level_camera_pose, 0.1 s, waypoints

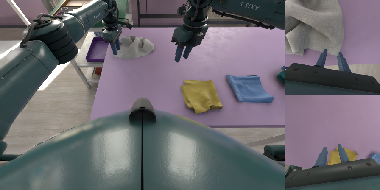R 160 319 390, 0 100 1, 87 0 50, 34. L -141 403 550, 0 100 0, -28 0 -96, 34. Base. Head 0 57. Camera 1251, 0 84 54, 100 0 0
R540580348500600501587500550034 L465601388500600500472500404034 B500500500 E500500

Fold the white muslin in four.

L465603387500600500472500404034 E500497
